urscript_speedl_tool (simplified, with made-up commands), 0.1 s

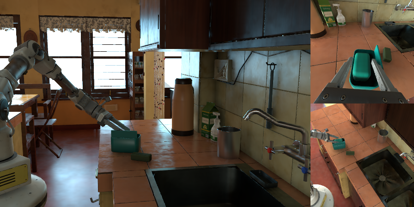R -138 346 1359, 83 55 -12, -14 0 -99, 58. Camera 599, 0 15 99, 100 0 0

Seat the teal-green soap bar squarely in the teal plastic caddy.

speedl(in_tool([0.086, 0.000, -0.091, 0.00, 0.00, 0.00]), a=5)
rq_move(69)
